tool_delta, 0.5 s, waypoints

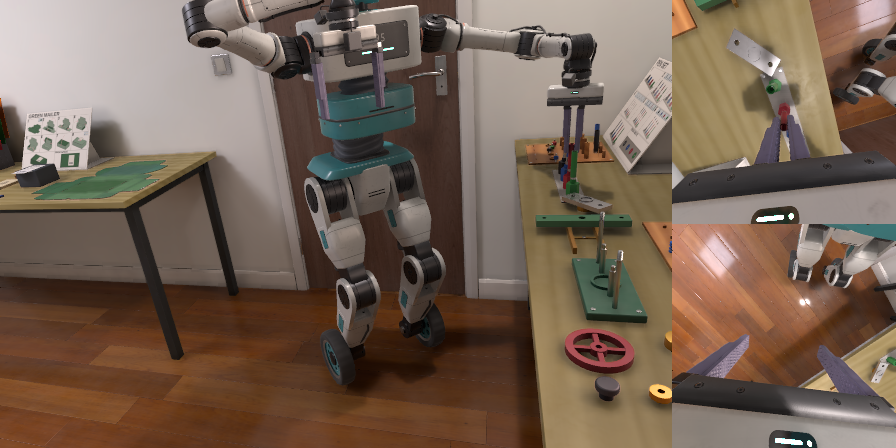R 14 188 1109, 0 100 0, 91 0 42, 128. L 592 403 1297, 0 100 0, -89 0 46, 14. Base. Camera 1264, -5 39 92, 99 13 0

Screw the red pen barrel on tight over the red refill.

L500500500500500594497 B500500500
